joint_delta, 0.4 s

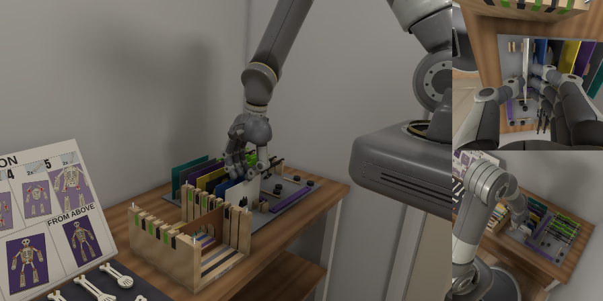R joints -1 33 9 126 -24 18 13, 510 71 149, 12 2 -99, 98 15 12, 8, tips 0 -17 176, 30 15 178, 0 15 178, -30 15 178. Torso joints 884. Base. Camera -159 740 559, 70 -62 -35, -65 -76 4

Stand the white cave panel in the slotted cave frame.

R486531483494498469513501t500500500i500499500m500500500r500500500 B500500500
